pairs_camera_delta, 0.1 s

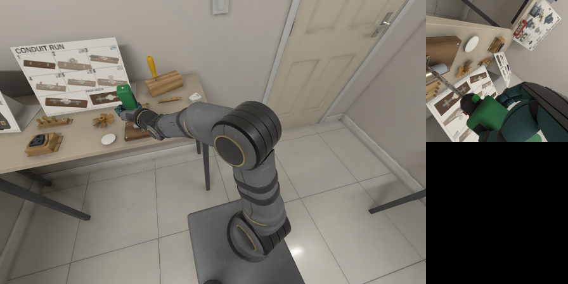R -307 -135 618, -26 -66 71, -96 22 -16, 36, tips 12 15 104, 20 64 105, 6 64 105. Base. Head -16 53. Camera 577, 0 -60 -80

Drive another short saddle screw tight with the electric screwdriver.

position x=+1 y=+1 z=+3 rotation rx=-0.3 ry=+0.4 rz=-0.1 grip=-15 thumb thumb_x=+4 thumb_y=+24 thumb_z=-6 index index_x=-1 index_y=-14 index_z=-3 middle middle_x=+0 middle_y=-10 middle_z=-2 | base forward=+0 left=+0 turn_left=+0.0 | head pan=-0.2 tilt=-0.1
